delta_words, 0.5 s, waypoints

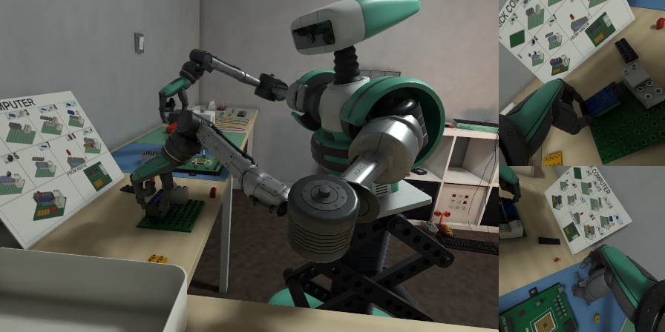R -238 190 1021, 1 100 0, -84 1 -54, 25, tips 15 19 124, 15 74 125, 6 44 74, -10 40 66, -21 39 60. L -204 327 660, 0 100 0, 100 0 -9, 14, tips 16 -27 124, 15 -67 125, 6 -45 63, -10 -43 56, -22 -42 50. Base. Camera 379, 2 31 95, 100 -6 0

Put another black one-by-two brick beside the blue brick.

R left 1 close 1t500500500i500501500m500500499r500500500l500500500 L down 3 tipaway 0 open 6t500504500i500497500m500500500r500501500l501501501 B500500500
